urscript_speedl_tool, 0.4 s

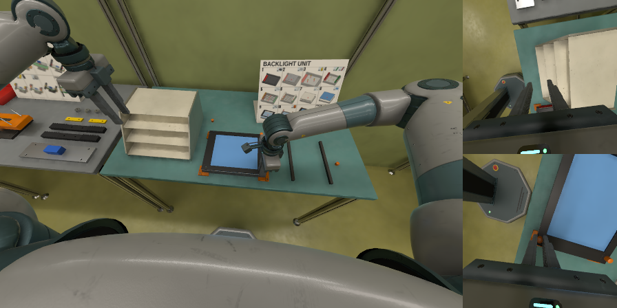R 129 585 290, 0 100 0, -6 0 100, 14. L -373 370 392, 0 100 -1, 10 1 100, 40. Base. Head 6 57. Camera 638, 0 84 54, 100 0 0

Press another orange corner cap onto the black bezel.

speedl(in_tool([0.000, 0.000, -0.014, 0.00, -0.01, 0.00]), a=5) # right
rq_move(199) # right
speedl(in_tool([-0.080, 0.085, 0.014, 0.00, 0.00, 0.00]), a=5) # left
rq_move(176) # left
set_base([0.000, 0.000, 0.000])
set_head([0.00, 0.00])
